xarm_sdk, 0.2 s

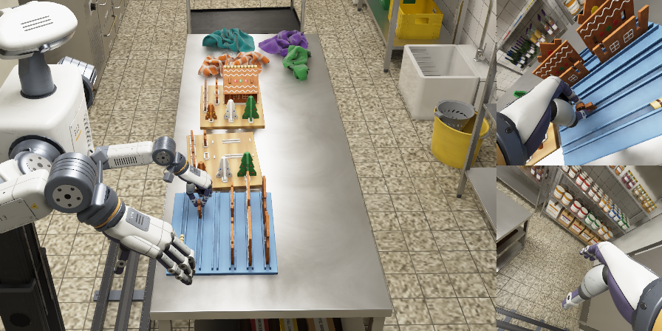R 365 -507 1430, 0 0 -100, 100 0 0, 96, tips 15 -12 123, 21 106 124, 4 106 125, -13 107 122, -28 104 102. L 384 293 911, -1 0 -100, -100 -1 1, 0, tips 15 -35 124, 16 -54 126, 7 -43 74, -10 -40 65, -21 -39 59. Base. Camera 511 -1254 2189, 1 81 -59, 100 -1 1
right.set_servo_cartesian([365.4, -507.2, 1429.6, -180.0, 0.0, 90.0])
right.set_gripper_position(850)
right.move_thumb(14.9, -12.0, 123.1)
right.move_index(21.1, 105.7, 124.2)
right.move_middle(3.9, 106.3, 125.3)
right.move_ring(-12.6, 106.7, 121.6)
right.move_little(-28.1, 104.4, 102.2)
left.set_servo_cartesian([383.5, 292.9, 910.9, 179.6, 0.0, -89.2])
left.set_gripper_position(0)
left.move_thumb(15.3, -35.2, 124.2)
left.move_index(16.2, -54.5, 126.1)
left.move_middle(6.6, -43.2, 73.7)
left.move_ring(-10.0, -39.8, 65.2)
left.move_little(-21.3, -39.2, 58.8)
base.move(0.0, 0.0, 0.0)

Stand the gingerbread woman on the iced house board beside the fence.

right.set_servo_cartesian([365.4, -507.0, 1429.7, -180.0, 0.0, 90.0])
left.set_servo_cartesian([383.5, 292.9, 920.4, 179.5, 0.0, -89.2])
left.move_thumb(16.3, -47.3, 120.6)
left.move_index(18.2, -44.1, 121.5)
left.move_middle(6.6, -43.1, 71.2)
left.move_ring(-10.0, -39.9, 62.7)
left.move_little(-20.7, -39.2, 56.2)
